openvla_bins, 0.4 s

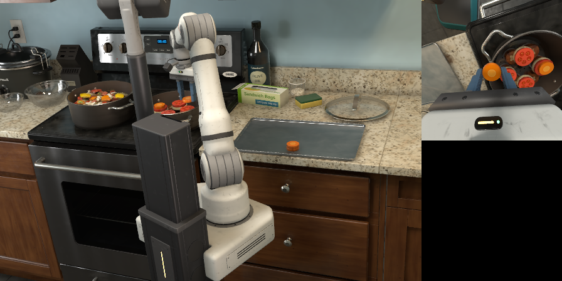R -85 -161 2150, 10 90 42, -84 -15 52, 42. Base. Camera 923, -10 -90 -43

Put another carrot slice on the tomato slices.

72 130 164 127 129 127 92 128 128 128
